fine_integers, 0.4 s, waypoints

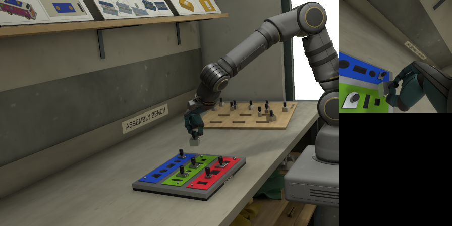R 439 188 103, 3 -2 -100, 87 -49 3, 3, tips 14 26 91, 15 47 92, 5 37 53. Base. Camera -129 1218 433, 52 -83 -21, -85 -51 -10
43879,18797,10251,26828,15729,169,337,1417,2606,9057,1550,4662,9155,546,3744,5338,0,0,0

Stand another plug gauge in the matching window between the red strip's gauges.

34827,24810,8956,28288,13034,69,35,1455,3122,8823,1651,4084,8836,544,3696,5401,1,7,0
